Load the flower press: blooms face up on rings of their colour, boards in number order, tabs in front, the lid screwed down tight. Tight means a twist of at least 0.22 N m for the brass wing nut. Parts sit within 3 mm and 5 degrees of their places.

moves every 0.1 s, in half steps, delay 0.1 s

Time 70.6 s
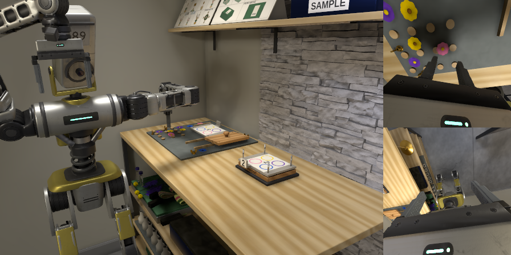C517 R414532456500600500411500454110e347500467 L460623671500600499514499401046e491567607

L432522601502472500500
L442534588502476500500
L464540556502484500500
L487538525
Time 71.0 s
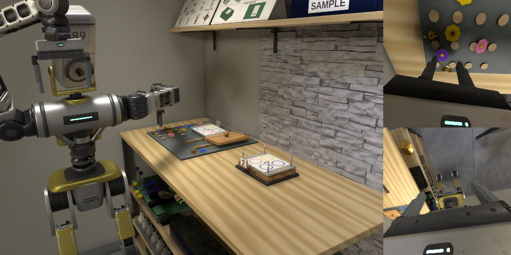C517 R414532456500600500411500454110e347500467 L447629689500600499531499405046e469570620

L500524506
hold
hold
hold
L502500502
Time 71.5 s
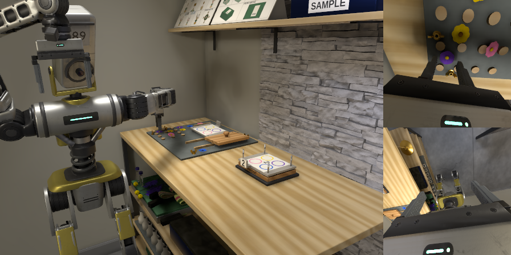C517 R414532455500600500411500454110e347500467 L447633689500600500531500405046e468571621

hold
L500510500
L500530500
L500538500
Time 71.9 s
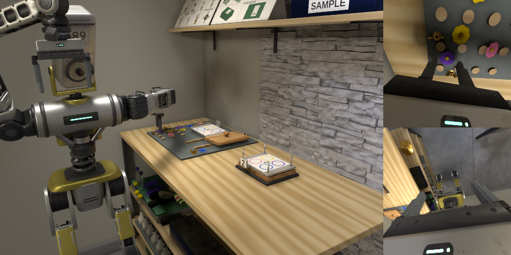C517 R414532455500600500411500454110e347500467 L447634690500600500531500405046e467573621

L500526500e496504500
L502510500
hold
L500500500
